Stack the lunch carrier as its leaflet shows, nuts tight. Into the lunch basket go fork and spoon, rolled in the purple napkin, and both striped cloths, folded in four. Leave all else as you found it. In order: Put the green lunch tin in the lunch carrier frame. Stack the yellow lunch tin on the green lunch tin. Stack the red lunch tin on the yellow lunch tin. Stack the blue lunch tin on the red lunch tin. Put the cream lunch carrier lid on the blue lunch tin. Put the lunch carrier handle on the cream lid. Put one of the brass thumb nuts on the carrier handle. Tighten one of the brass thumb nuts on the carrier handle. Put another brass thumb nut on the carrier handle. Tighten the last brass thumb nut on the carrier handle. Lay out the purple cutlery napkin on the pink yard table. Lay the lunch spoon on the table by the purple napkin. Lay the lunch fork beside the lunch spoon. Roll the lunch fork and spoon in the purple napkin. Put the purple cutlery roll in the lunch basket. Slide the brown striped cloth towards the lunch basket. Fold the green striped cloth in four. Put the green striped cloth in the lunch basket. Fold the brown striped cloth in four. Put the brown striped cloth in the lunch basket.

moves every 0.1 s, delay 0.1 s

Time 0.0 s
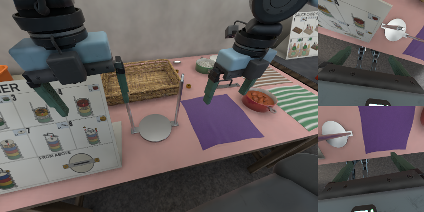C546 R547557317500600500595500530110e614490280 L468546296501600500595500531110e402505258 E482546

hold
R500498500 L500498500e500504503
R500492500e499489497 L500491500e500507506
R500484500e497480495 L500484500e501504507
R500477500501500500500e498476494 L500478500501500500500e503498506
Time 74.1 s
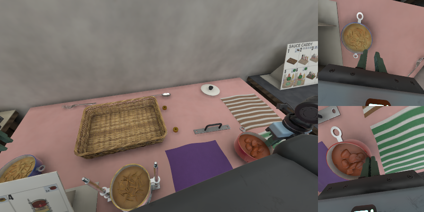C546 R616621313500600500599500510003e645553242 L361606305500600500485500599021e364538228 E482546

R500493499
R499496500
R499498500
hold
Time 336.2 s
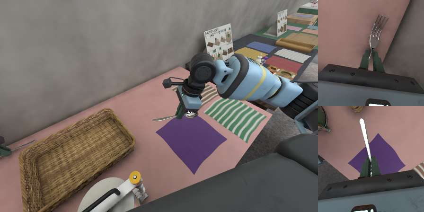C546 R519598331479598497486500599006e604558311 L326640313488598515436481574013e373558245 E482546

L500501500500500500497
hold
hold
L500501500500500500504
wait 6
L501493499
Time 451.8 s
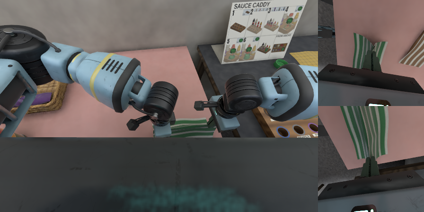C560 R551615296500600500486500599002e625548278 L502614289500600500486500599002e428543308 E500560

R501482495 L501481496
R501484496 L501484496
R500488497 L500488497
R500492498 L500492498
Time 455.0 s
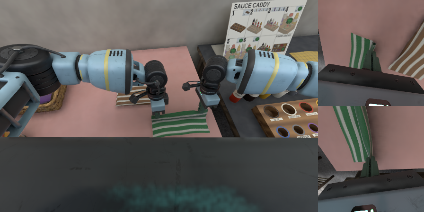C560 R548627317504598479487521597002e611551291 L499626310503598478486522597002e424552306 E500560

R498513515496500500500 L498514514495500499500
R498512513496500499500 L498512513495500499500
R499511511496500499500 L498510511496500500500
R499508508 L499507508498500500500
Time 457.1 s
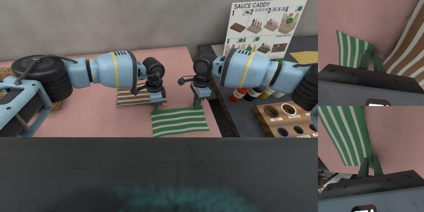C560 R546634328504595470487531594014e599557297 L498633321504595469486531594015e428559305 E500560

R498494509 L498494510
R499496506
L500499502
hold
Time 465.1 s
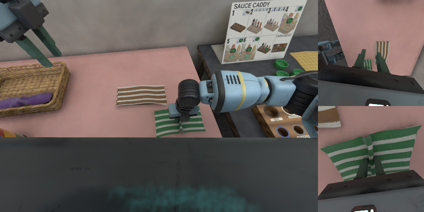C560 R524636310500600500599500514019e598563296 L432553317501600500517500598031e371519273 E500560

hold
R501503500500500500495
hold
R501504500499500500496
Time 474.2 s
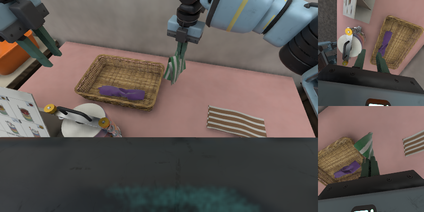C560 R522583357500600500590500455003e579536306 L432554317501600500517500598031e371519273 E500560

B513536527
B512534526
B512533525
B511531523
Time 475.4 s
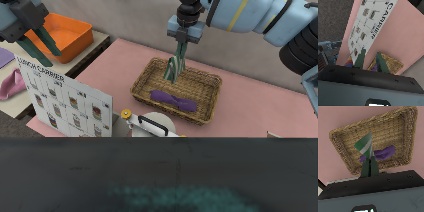C560 R522583357500600500590500455003e580536306 L432554317501600500517500598031e371519273 E500560

B503510507
B502507505
B501504503
hold
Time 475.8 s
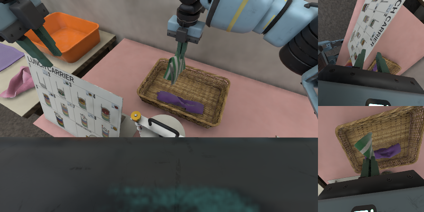C560 R522583357500600500590500455003e580536306 L432554317501600500517500598031e372519273 E500560

R501500500
hold
hold
hold
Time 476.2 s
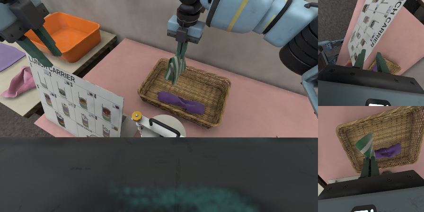C560 R522583357500600500590500455003e579536306 L432554317501600500517500598031e371519273 E500560

hold
hold
hold
hold
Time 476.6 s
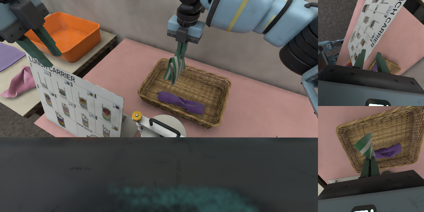C560 R522583357500600500590500455003e580536306 L432554317501600500517500598031e371519273 E500560

hold
hold
hold
hold
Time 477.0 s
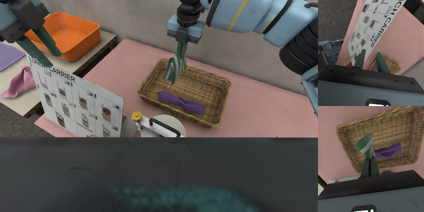C560 R522583357500600500590500455003e580536306 L432554317501600500517500598031e371519273 E500560

hold
hold
hold
hold
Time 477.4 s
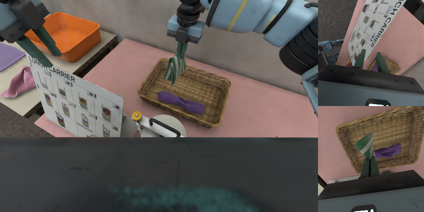C560 R522583357500600500590500455003e580536306 L432554317501600500517500598031e371519273 E500560

hold
hold
hold
hold
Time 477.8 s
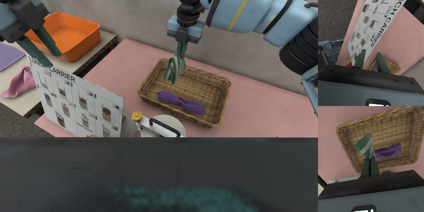C560 R522583357500600500590500455003e580536306 L432554317501600500517500598031e371519273 E500560

R498502502
R495504504
R491507506
R490508508
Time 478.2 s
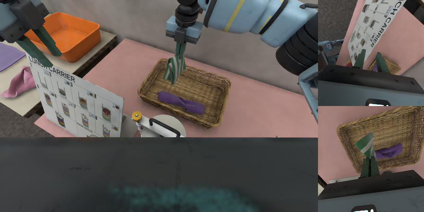C560 R521585358500600500590500455003e578536306 L432554317500600500517500598031e371519273 E500560

R489509509
R488510510
R487510510
R487510510
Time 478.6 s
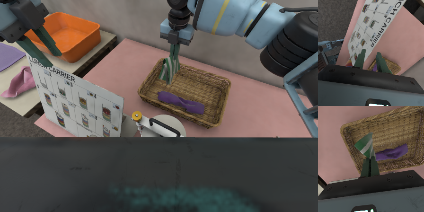C560 R516589362500600500590499455003e571538307 L432554317500600500517500598031e371519273 E500560

R487510510
R487511510
R487510510
R488510510
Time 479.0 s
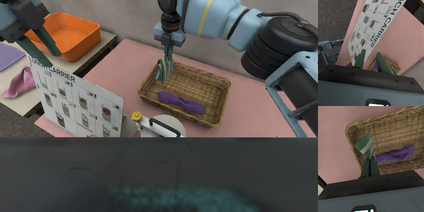C560 R510593367501600500590499455003e561540308 L432554317500600500517500598031e371519273 E500560

R488511510
R490512509
R493514506
R497517504
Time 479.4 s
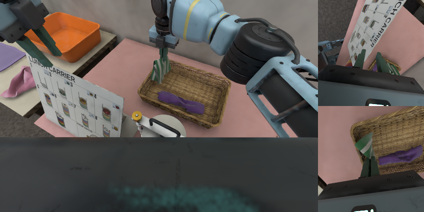C560 R506598371501600500590499455003e549542306 L432554317500600500517500598031e371519273 E500560

R499518502
R501518501500500501500
R503516499501500502500
R507514497502500503500
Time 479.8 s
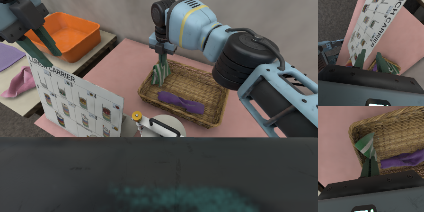C560 R505606371500600500590500456003e545546305 L432554317501600500517500598031e371519273 E500560

R511513495502500504500
R513511494501500504500e534506502
R513510494501500504500
R513510494502500504500
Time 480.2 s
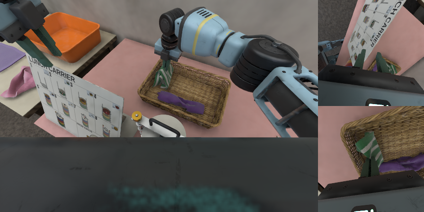C560 R510612369495600503589506456003e558550307 L432554317501600500517500598031e371519273 E500560

R513511493502500504500
R513511494502500504500
R513511494502500505500
R513510494501500505500
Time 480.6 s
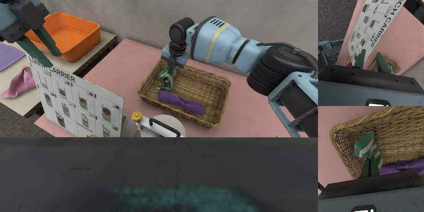C560 R516617366488599506589513456003e571553306 L432554317501600500517500598031e371519273 E500560

R513511493501500504500
R512511494502500504500
R513510494503500504500
R513510494502500505500
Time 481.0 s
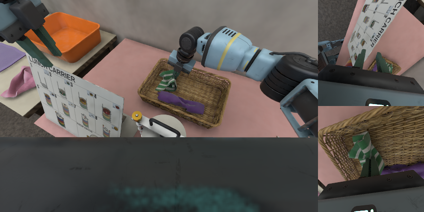C560 R521621364482598509588520456003e582557303 L432554317501600500517500598031e371519273 E500560

R513510494502500505500
R513510494502500505500e521504491
R513510494502500504500
R512510493502500504500
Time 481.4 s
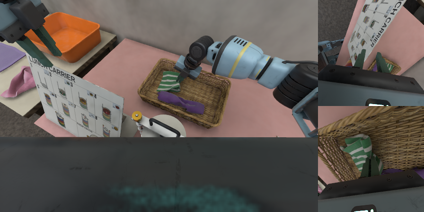C560 R527626361475596512586528457003e592560299 L432554318501600500517500598031e371519273 E500560

R511510494502500504500
R510507496502500503500
R507506496501500502500
R505504498
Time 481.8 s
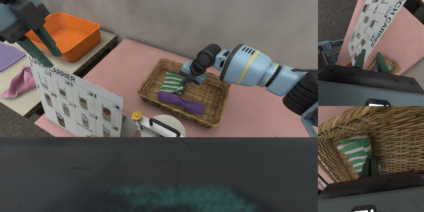C560 R532630359470594515584533458003e599563295 L432554318501600500517500598031e371519273 E500560

R503502499500500501500
hold
hold
hold
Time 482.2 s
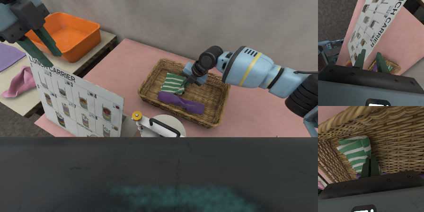C560 R533631358469594515584534458003e601564294 L432554318501600500517500598031e371519273 E500560

R501502499
R502503499500500500510
R503502499500500500506
R502501499500499500510
R501500499
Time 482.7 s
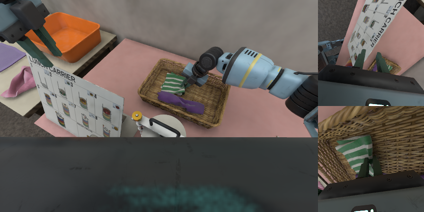C560 R534631358469594515584534458011e601564293 L432554318501600500517500598031e371519273 E500560

R502500499
R504499499
R506499498
R508499496
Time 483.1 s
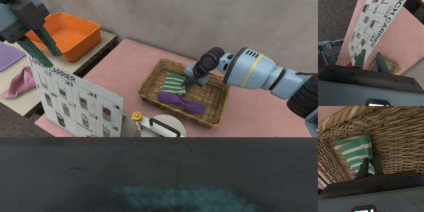C560 R535631357469594515584534459016e602564293 L432554318501600500517500598031e371519273 E500560

R509499495
R511498494
R512496494
R511494495
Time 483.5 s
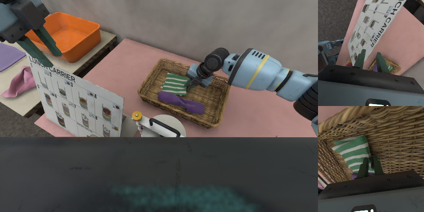C560 R539631355469594515584534458016e606564291 L432554318501600500517500598031e371519273 E500560

R510493496
R506495497
hold
hold
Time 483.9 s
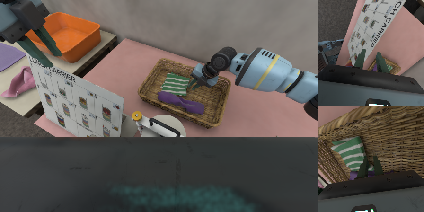C560 R543628353469594515584534458016e610562288 L432554318501600500517500598031e371519273 E500560

hold
R502492499500500498503
R504483497499500497507
R506474496498501496500e504483503
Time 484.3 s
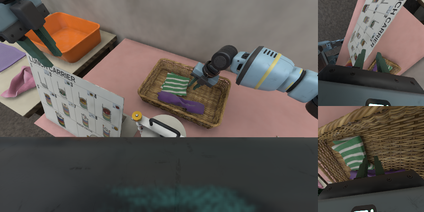C560 R543626353471594515585533458023e611562288 L432554318501600500517500598031e371519273 E500560

R508470494497501494504e505479503
R512467493497500493500
R516468490497500493504
R522475486497500494500
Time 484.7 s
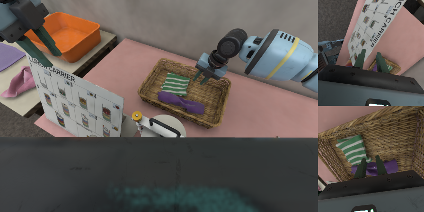C560 R548612350479597511587524457031e613553289 L432554317501600500517500598031e371519273 E500560

R528484482497500494503
R533490480497501495500
R536493478497501495504
R537495477497501495500
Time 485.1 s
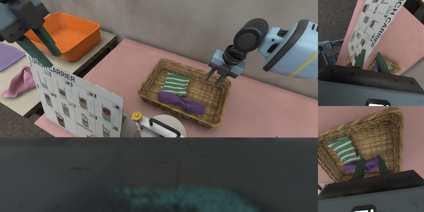C560 R560605342487599507588515455038e620548284 L432554317501600500517500598031e371519273 E500560

R536495477497501495503e521491477
R536495478497501495500e519489478
R536495478497501495503
R536496476497501495500
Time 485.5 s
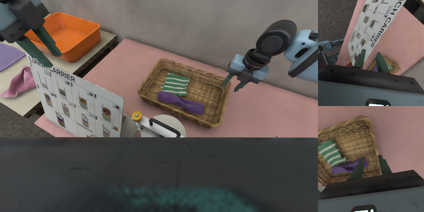C560 R577603332495600504588506453044e630544273 L432554317501600500517500598031e371519273 E500560

R535498475498501495500
R534502474
R532505473499500499503
R531506473
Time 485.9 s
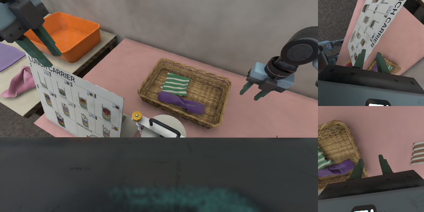C560 R592602320500600501588500452047e638543260 L432553317501600500517500598031e371519273 E500560

R530507472500501500500
R529508472
R529508472
R530508471499501500500
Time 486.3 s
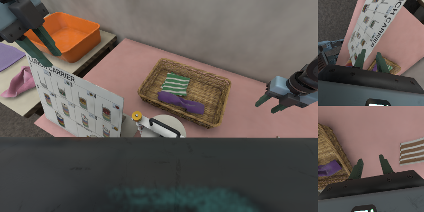C560 R605606308500600501587500451047e644542243 L432554317501600500517500598031e371519273 E500560

R530508471499501500503
R529508472
R529508472500501500500
R530508472
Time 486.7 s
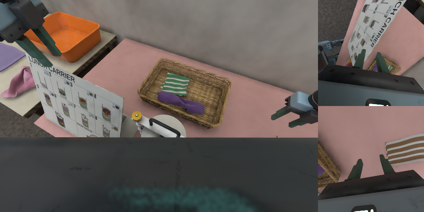C560 R618609295500600500587500450050e646539227 L432554317501600500517500598031e371519273 E500560

R530508472500501500503
R530507472e496495467
R530508472
R530508472
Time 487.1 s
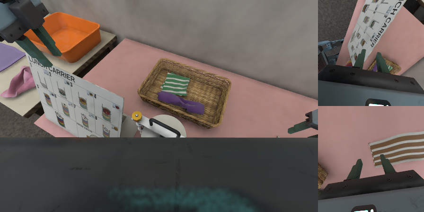C560 R631612282500600501586500449053e645535211 L432554317501600500517500598031e371519273 E500560

R529509472500501500500
R528512473
R527515475500501499503
R522517478e496499487
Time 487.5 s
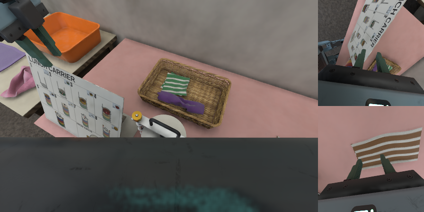C560 R644617270500600501586500449053e642532200 L432553317501600500517500598031e371519273 E500560

R517516482
R513513487
R509510490
R505505495
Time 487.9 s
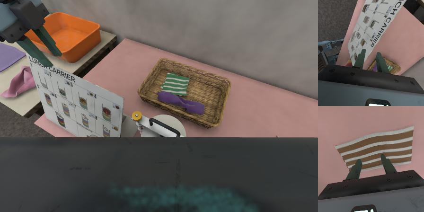C560 R651624263500600501586500448056e641531196 L432554317501600500517500598031e371519273 E500560

hold
hold
hold
R500503500
R500506500
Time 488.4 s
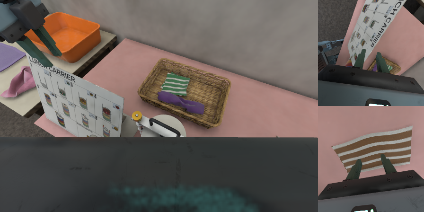C560 R652625262501600500586500448056e641531195 L432554317501600500517500598031e371519273 E500560

R501509499
R502511498
R502512497500499501500
R501512498
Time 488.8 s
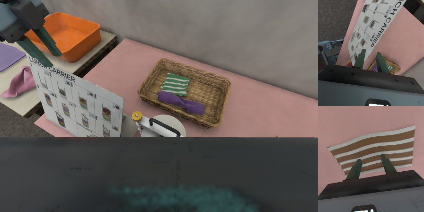C560 R653629261500600500586500448056e641532197 L432554317501600500517500598031e371519273 E500560

R501512498
R501512498
R501509498
R501506498
